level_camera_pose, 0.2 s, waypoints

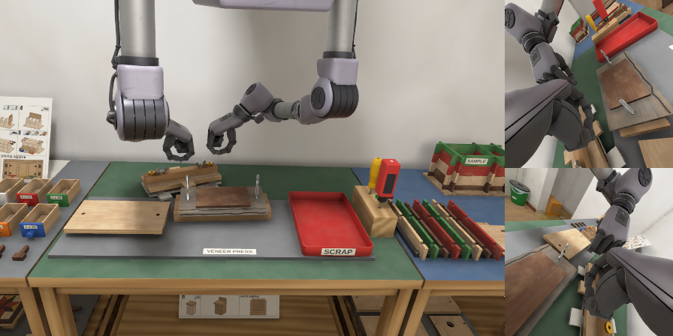R -85 464 1044, -10 99 -3, -96 -11 -25, 0, tips 15 40 108, 21 50 109, 5 43 72, -11 40 63, -27 38 57. L -200 466 989, -6 99 9, -92 -2 -40, 0, tips 15 -40 109, 21 -50 110, 5 -43 71, -11 -40 63, -27 -38 58. Base. Camera 1467, 2 44 90, 100 -5 0
R479616511490599497404489475000t500500500i500500500m500500500r500500500l500500500 L450617497494599509408498460000t500500500i500500500m500500500r500500500l500500500 B500500500

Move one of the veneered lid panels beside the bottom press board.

R479616511489599497404489475001t501502499i500498499m500500498r500501498l500500499 Lt501497499i500504498m500500498r500499498l500500498 B454480534
